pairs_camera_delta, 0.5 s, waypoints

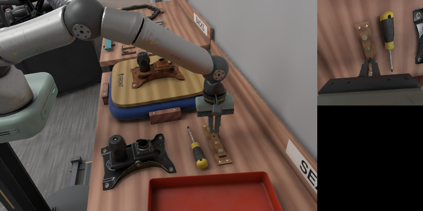R 184 77 846, 12 81 58, -99 9 8, 9. Base. Camera 624, -11 -81 -58

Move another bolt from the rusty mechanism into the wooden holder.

position x=+1 y=+8 z=+6 grip=-9 | base forward=+0 left=+0 turn_left=+0.0
